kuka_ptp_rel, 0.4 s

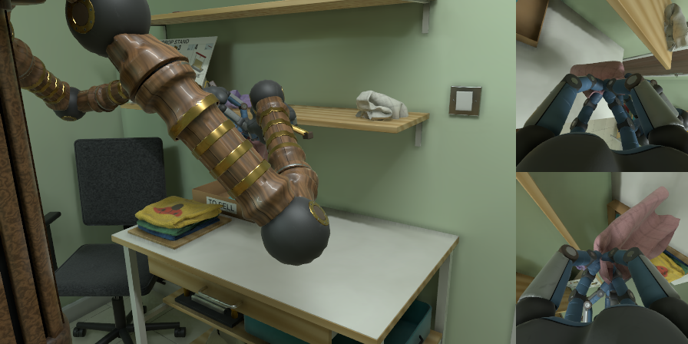R joints 78 41 -95 133 33 -59 -93, 673 -130 361, 73 47 -49, -64 72 -27, 6, tips 0 -14 175, 10 1 173, 1 12 173, -11 -3 173. L joints 43 62 -93 131 30 -72 -116, 641 -49 368, 60 -46 -65, 66 -18 73, 4, tips 0 12 175, 11 3 173, -2 -12 174, -12 0 175. Torso joints 453. Base. Camera -358 -874 617, 76 59 -28, 61 -79 -4

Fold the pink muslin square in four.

R: PTP_REL {A1 -1.42, A2 0.37, A3 0.60, A4 1.45, A5 -3.01, A6 -2.44, A7 0.68}
R: GRIP(0.0)
R: SET_ring({ring_x 1.4, ring_y -0.2, ring_z -0.7})
L: PTP_REL {A1 -0.85, A2 2.91, A3 -2.47, A4 0.76, A5 -4.52, A6 -0.89, A7 -3.23}
L: GRIP(0.0)
